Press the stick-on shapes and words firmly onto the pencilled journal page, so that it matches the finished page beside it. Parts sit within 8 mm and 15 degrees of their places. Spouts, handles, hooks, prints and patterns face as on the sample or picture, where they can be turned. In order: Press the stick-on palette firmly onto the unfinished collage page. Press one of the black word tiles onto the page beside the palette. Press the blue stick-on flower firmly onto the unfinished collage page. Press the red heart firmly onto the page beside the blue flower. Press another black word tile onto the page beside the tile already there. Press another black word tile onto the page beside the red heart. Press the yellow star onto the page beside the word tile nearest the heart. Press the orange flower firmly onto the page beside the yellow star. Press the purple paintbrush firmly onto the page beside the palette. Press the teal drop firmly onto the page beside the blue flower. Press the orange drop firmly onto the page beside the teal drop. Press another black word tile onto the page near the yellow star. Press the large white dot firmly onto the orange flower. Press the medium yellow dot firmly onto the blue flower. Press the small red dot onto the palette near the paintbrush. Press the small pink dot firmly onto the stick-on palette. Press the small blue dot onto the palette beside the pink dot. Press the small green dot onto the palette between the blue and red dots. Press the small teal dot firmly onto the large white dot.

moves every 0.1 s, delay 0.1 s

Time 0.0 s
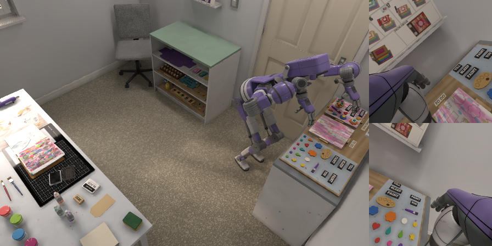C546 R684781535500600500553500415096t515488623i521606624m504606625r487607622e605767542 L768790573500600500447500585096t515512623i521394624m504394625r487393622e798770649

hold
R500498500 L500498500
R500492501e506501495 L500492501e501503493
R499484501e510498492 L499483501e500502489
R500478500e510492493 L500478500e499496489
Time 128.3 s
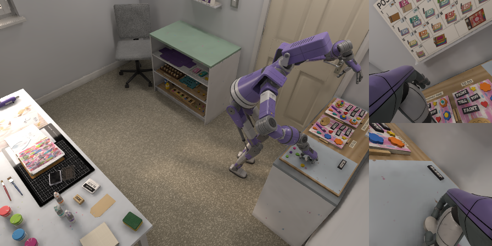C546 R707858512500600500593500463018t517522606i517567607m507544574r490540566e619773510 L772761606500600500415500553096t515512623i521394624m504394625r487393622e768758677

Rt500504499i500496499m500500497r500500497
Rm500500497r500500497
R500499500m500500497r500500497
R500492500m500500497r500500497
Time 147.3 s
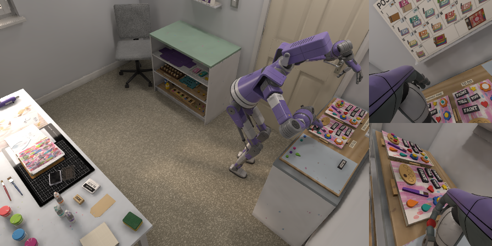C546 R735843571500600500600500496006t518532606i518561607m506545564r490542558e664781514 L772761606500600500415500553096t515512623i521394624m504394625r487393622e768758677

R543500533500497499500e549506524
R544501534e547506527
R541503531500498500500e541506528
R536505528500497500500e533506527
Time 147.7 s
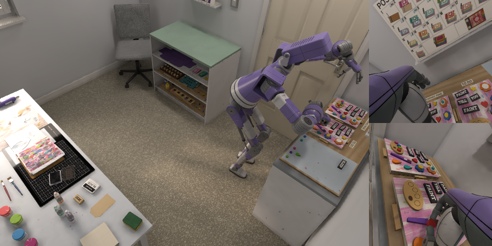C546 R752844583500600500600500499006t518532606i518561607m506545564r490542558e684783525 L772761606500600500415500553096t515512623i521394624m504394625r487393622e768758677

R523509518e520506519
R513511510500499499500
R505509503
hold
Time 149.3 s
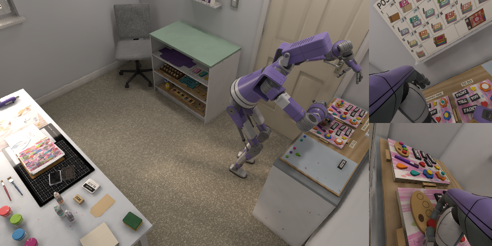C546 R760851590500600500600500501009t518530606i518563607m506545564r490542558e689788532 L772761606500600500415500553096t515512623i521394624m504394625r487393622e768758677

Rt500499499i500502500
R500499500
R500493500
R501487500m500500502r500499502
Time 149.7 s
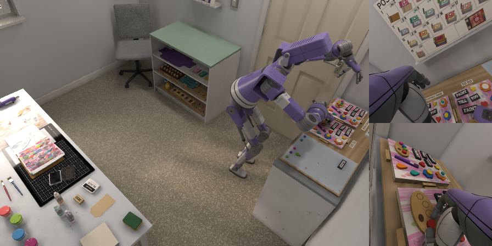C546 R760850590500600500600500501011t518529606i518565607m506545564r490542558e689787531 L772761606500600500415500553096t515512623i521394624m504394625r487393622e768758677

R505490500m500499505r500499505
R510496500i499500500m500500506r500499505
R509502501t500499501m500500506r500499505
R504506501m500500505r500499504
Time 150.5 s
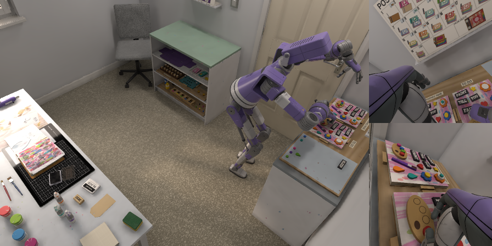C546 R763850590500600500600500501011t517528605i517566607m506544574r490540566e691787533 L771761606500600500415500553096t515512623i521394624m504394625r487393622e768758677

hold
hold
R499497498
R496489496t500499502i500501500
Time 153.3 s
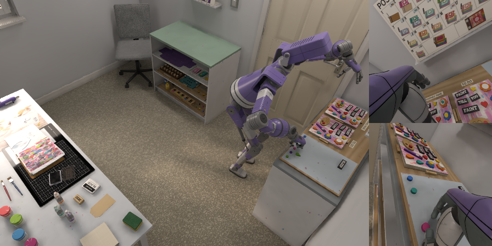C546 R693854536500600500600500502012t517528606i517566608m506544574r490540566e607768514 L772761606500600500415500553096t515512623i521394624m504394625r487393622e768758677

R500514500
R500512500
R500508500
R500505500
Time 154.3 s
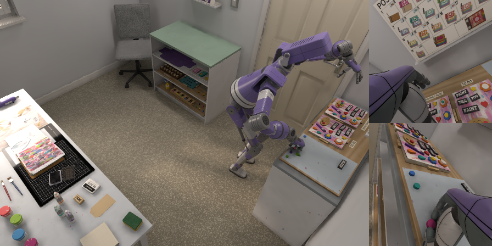C546 R693858536500600500600500501007t517532607i518563607m506544574r490540566e609770513 L772761606500600500415500553096t515512623i521394624m504394625r487393622e768758677

Rt500497500i500495501
R499502500t500498499i500499499
Rt500502498i500498498m500500498r500500498
Ri500499499m500500497r500500497
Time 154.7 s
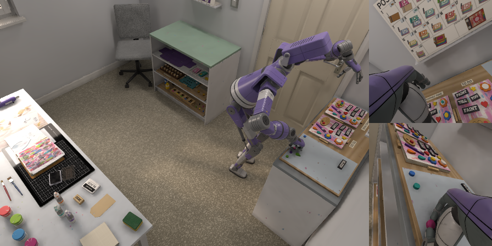C546 R693858536500600500600500501007t517531606i518561606m506544573r490540565e609770513 L772761606500600500415500553096t515512623i521394624m504394625r487393622e768758677

Rt500504499i500498500m500500497r500500497
R500500500t501503500i501497500m500500497r500500497
R499498500m500500497r500500497
R499491500t501503499m500500497r500500497
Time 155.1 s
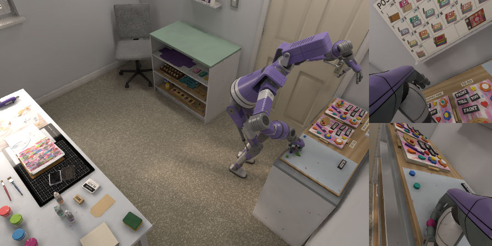C546 R693858536500600500600500501006t518532606i519561607m506544569r490540561e609769513 L772761606500600500415500553096t515512623i521394624m504394625r487393622e768758677

R502482501i500496499m500500497r500501497
R510472507t500504499m500500497
R519468515
R530474525m500501498r500501499
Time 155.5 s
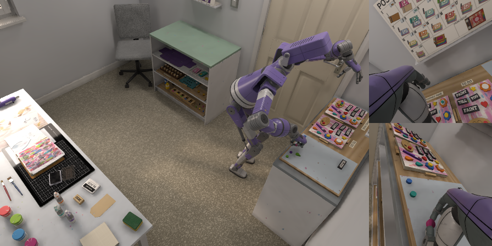C546 R697847539500600500600500501005t518532606i518561608m506544566r490541558e609768513 L772761606500600500415500553096t515512623i521394624m504394625r487393622e768758677

R538485532e548508485
R544493537
R545498536
R545500538
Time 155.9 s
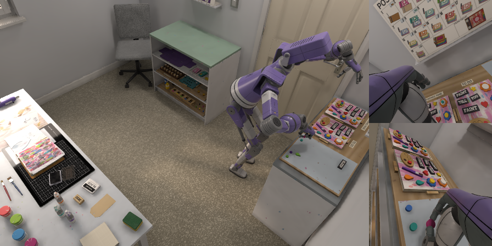C546 R716843555500600500600500501006t518532607i518561608m506545564r490542558e633773508 L772761606500600500415500553096t515512623i521394624m504394625r487393622e768758677

R543500537
R544500537e563513509
R545500537e562510514
R545499537e559510520
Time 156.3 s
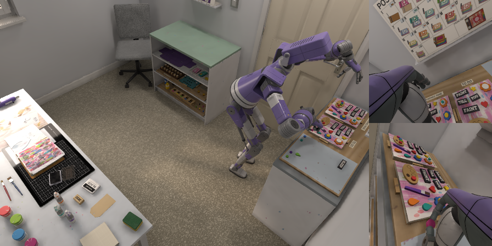C546 R732843569500600500600500501006t518532607i518561608m506545564r490542558e660779512 L772761606500600500415500553096t515512623i521394624m504394625r487393622e768758677

R545499538e556510525
R544500537e552507528
R544500537e548505531
R544499536e544505534
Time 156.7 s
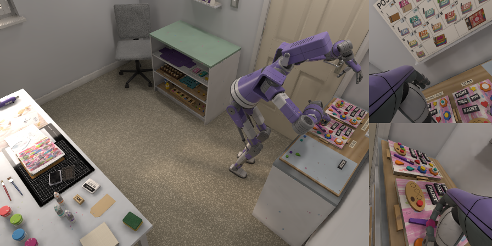C546 R751843584499600500600501501006t518532607i518561608m506545564r490542558e682782524 L772761606500600500415500553096t515512623i521394624m504394625r487393622e768758677

R544500537e541505537
R542503535e536505537
R537505531e530505536
R526509522e519506527
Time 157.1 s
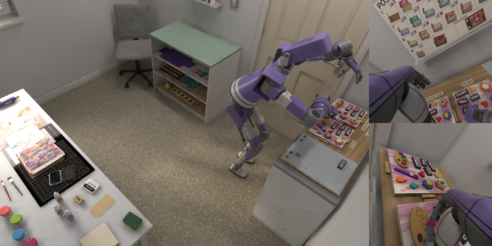C546 R769844599499600500600501501006t518532607i518561608m506545564r490542558e698784540 L772761606500600500415500553096t515512623i521394624m504394625r487393622e768758677

R514512511e508507515
R506509504e502505506
hold
R500501499
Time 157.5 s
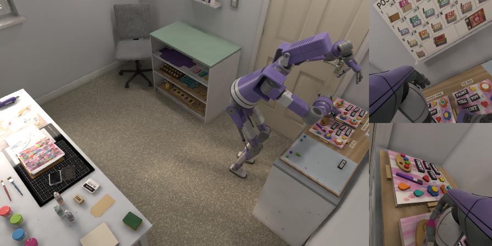C546 R773847603500600500600500501006t518532607i518561608m506545564r490542558e701786544 L772761606500600500415500553096t515512623i521394624m504394625r487393622e768758677

hold
hold
hold
R499505500
R499509501
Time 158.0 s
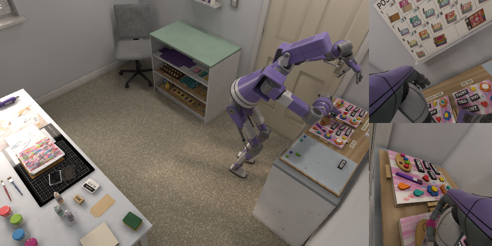C546 R773848602500600500600500501006t518532607i518561608m506545564r490542558e701786544 L772761606500600500415500553096t515512623i521394624m504394625r487393622e768758677

R500509501
R501506500t500503499
Rt500501500i500499500
R500501500t500499500i500501500
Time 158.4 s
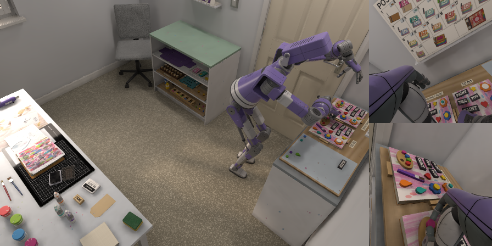C546 R773851602500600500600500501006t518532607i518561608m506545564r490542558e700788545 L772761606500600500415500553096t515512623i521394624m504394625r487393622e768758677

Rt500499500
Rt500498500i500502500
Rt500497500i500503500
Rt500497500i500503500
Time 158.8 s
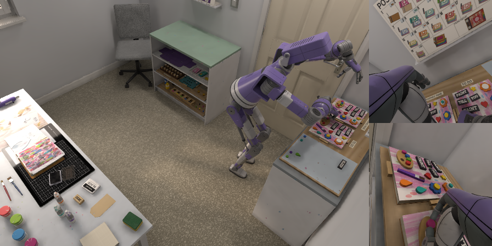C546 R773851603500600500600500501010t517529607i518563608m506545564r490542558e700788545 L772761606500600500415500553096t515512623i521394624m504394625r487393622e768758677

Ri499503500
R500499500
R500493500
R501487500m500500502r500500501
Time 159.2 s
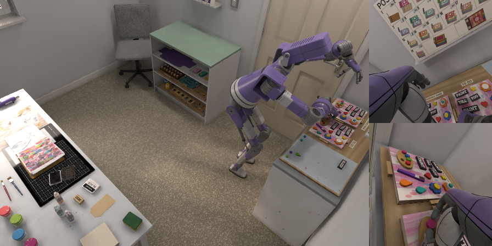C546 R773849603500600500600500501013t518527607i517566608m506545564r490542558e700788545 L772761606500600500415500553096t515512623i521394624m504394625r487393622e768758677

R505489500m500499505r500499504
R509496500t500501500m500500506r500499505
R508503500m500500506r500499505
R505506500m500499505r500499504
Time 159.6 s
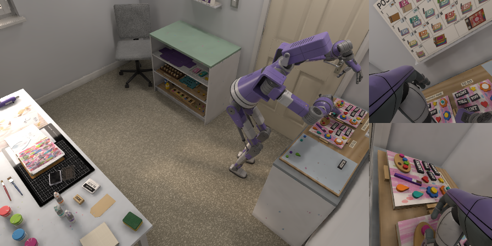C546 R775848602500600500600500501012t518528607i517566608m506544572r490541563e702786546 L772761606500600500415500553096t515512623i521394624m504394625r487393622e768758677

R501508500r500499503
R500507501
R500505500r500500501
hold
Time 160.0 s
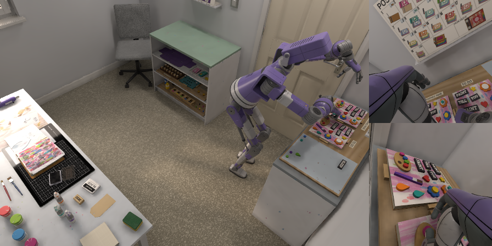C546 R776850603500600500600500501011t517528606i517566608m506543574r490540566e701788546 L771761606500600500415500553096t515512623i521394624m504394625r487393622e768758677

hold
R498496498e500495497
R494489496t501499501e498491491
R483484487500501499500e490490479
R469485478500502500500t500499500e480493469
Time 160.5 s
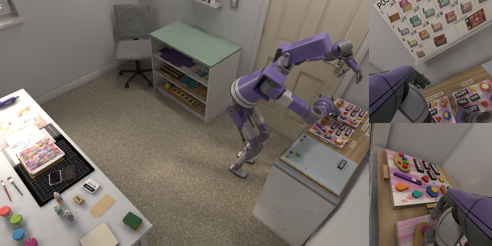C546 R774847602500600500600500501012t518528607i517566608m506543574r490540566e700785542 L772761606500600500415500553096t515512623i521394624m504394625r487393622e768758677

R459490471500503500500e471495463
R454496468e464497462
R452500467500503501500e460498463
R452501466500503501500e457498466
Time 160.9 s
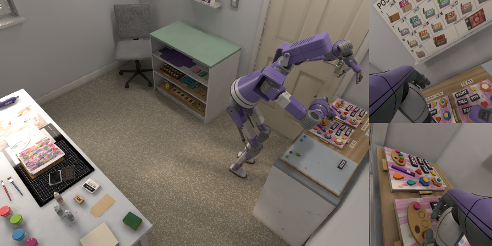C546 R754843588501600500600499497012t518527607i517566608m506543574r490540566e686783527 L772761606500600500415500553096t515512623i521394624m504394625r487393622e768758677

R451501466500503501500e454497468
R453500467500503501500e452495472
R453502468500502501500e448494475
R453504468500502501500e445494479
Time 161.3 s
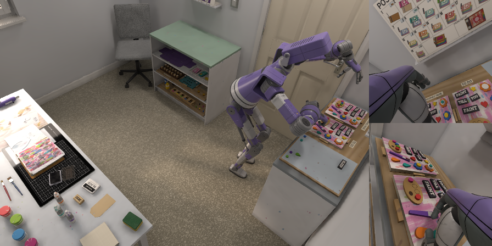C546 R734843573501600500600499493012t518527607i517566608m506543574r490540566e665782514 L772761606500600500415500553096t515512623i521394624m504394625r487393622e768758677

R457509470500503501500e447496484
R463515474500503500500e453499491
R477519484500502500500
R491519494
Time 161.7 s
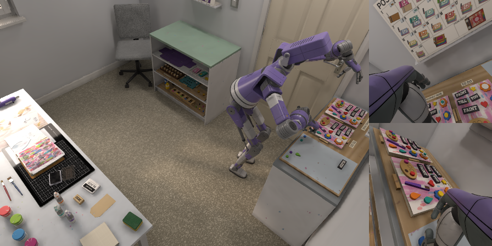C546 R720848563501600500599499489012t518527607i517566608m506543574r490540566e646781510 L772761606500600500415500553096t515512623i521394624m504394625r487393622e768758677

R499512499500501501500
hold
R500500500
hold
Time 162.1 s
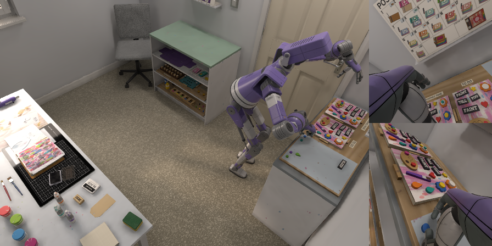C546 R719852563500600500599500489012t518527607i517566608m506543574r490540566e646783510 L772761606500600500415500553096t515512623i521394624m504394625r487393622e768758677

R500501500
R500507500
R500513500
R500514500
R500512500
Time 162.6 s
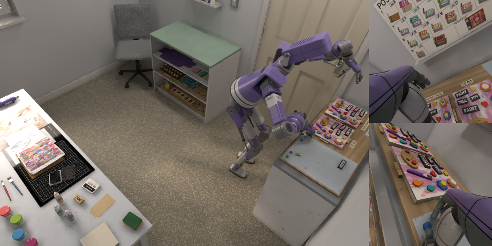C546 R719856563500600500599500488012t518527607i517566608m506543574r490540566e646785511 L772761606500600500415500553096t515512623i521394624m504394625r487393622e768758677

R500508500
R500504500
R500502500
hold
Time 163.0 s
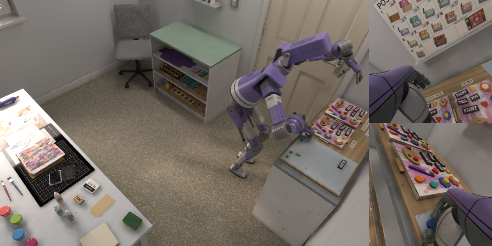C546 R719858563500600500599500489012t518527607i517566607m506543574r490540566e646786511 L772761606500600500415500553096t515512623i521394624m504394625r487393622e768758677

Rt500503500i500498501
Rt500505500i501496501
Ri501495500
Rt500503500i500495500
Rt500497500i499500500
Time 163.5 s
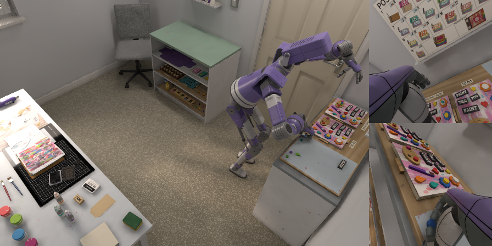C546 R719858563500600500599500489006t517531607i518562608m506543574r490540566e646786511 L772761606500600500415500553096t515512623i521394624m504394625r487393622e768758677

Rt500500499i500499499r500500499
Rt500502498i500497498m500500497r500500497
hold
R499499499i500496499m500500497r500500497
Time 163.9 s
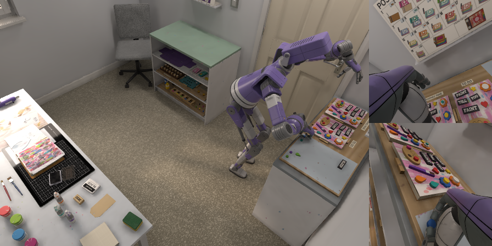C546 R719858563500600500599500489006t517532605i518561606m506543571r490540563e646786511 L772761606500600500415500553096t515512623i521394624m504394625r487393622e768758677

R499492499t500502500m500500497r500500497
R501483501m500500497
R508473506i501496499m500500497r500500497e511488497
R517468511t500501499i500497499m500500497r500501498e523487499
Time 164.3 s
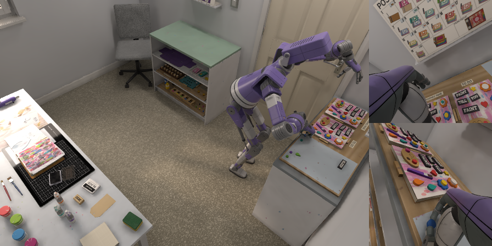C546 R721850564500600500599500489005t517532606i518561607m507543567r490540559e647783510 L771761606500600500415500553096t515512623i521394624m504394625r487393622e768758677

R529474519m500501498e538493505
R539483525i500498499m500501500r500501500e550500512
R543492529r500501501e554504518
R545496531m500500501e553506523
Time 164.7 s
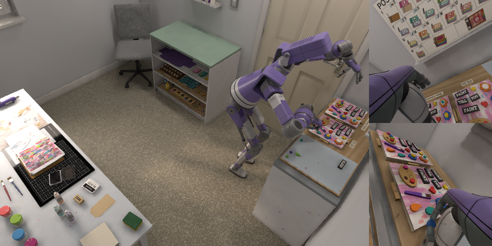C546 R734844573500600500599500489006t517532606i518561608m507544567r490541559e666782515 L772761606500600500415500553096t515512623i521394624m504394625r487393622e768758677

R545498530m500500501r500500501e549506527
R545500530e545505529
R545500530e542504531
R544501530i500497499e539503533
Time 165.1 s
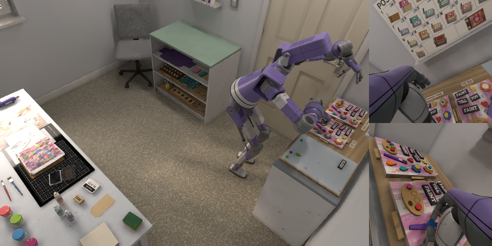C546 R754843586499600500599501488006t517532606i518561608m507544567r490541560e686784527 L772761606500600500415500553096t515512623i521394624m504394625r487393622e768758677

R541504528i501496499e533504533
R537505524t501502499i501495498m500500499r500500499e527504531
R525509517t501503499m500500498r500501498
R512512508t500503499
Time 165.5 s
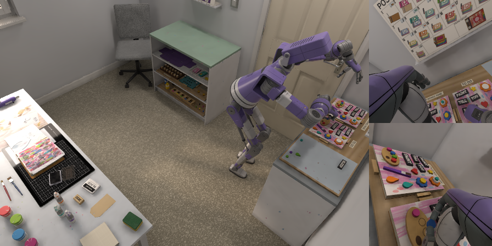C546 R769846597499600500599501488006t518532606i518561608m507544566r490542559e698786540 L772761606500600500415500553096t515512623i521394624m504394625r487393622e768758677

R505509503t500502499
Rt499501500i500497499
Rm500500501r500499501
Rm500500502r500499502
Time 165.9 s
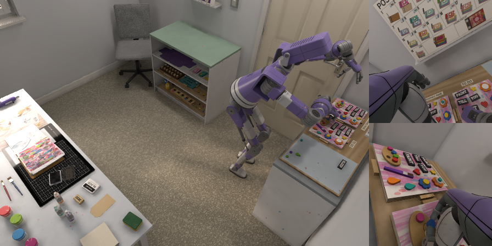C546 R770848597500600500599500489006t517532607i518561608m507544566r490542559e698787541 L772761606500600500415500553096t515512623i521394624m504394625r487393622e768758677

R499501499
R499505499
R500509500
R500509500
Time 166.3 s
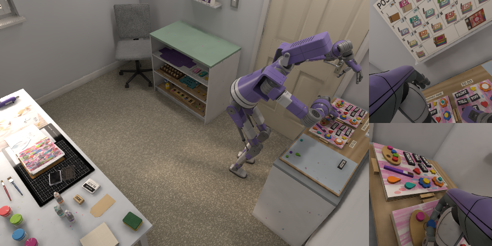C546 R770850597500600500599500488006t517532607i518561608m507544567r490541560e698788541 L772761606500600500415500553096t515512623i521394624m504394625r487393622e768758677

R500507500t500501499
Ri500499500
Rt500499500i500501500
Rt500498500i500502500
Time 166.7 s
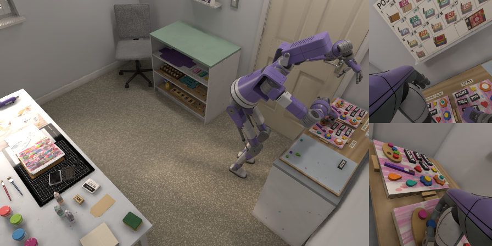C546 R770851597500600500599500489007t517531607i518561608m507544567r490541560e697789542 L772761606500600500415500553096t515512623i521394624m504394625r487393622e768758677

Rt500497500i500502500
Rt500497500i500503500
Rt500497500i499504500
Rt500497500
R500499500
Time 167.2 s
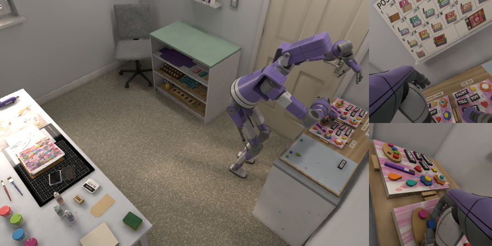C546 R770851597500600500599500489013t517527606i518565607m507544567r490541560e697789542 L772761606500600500415500553096t515512623i521394624m504394625r487393622e768758677

R500493500i500502501
R501487500t500501501m500500501r500500501
R506489499t500502500i500500501m500499503r500499503
R510496499i500499500m500499505r500499504
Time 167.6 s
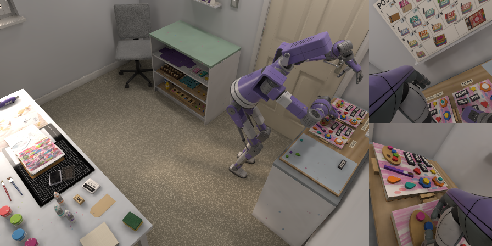C546 R771847597500600500599500488013t517527607i517567608m507544570r490541562e698788541 L772761606500600500415500553096t515512623i521394624m504394625r487393622e768758677

R508503499m500500505r500499504
R504506500
R501508500r500500502e501501502
R500508500
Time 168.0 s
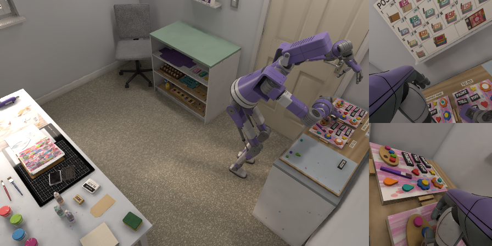C546 R773850597500600500599500489012t517528606i517566608m507544573r490540566e699788543 L772761606500600500415500553096t515512623i521394624m504394625r487393622e768758677

Rm500500501
R500505499
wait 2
R500497498
R496489495499501500500t501499502
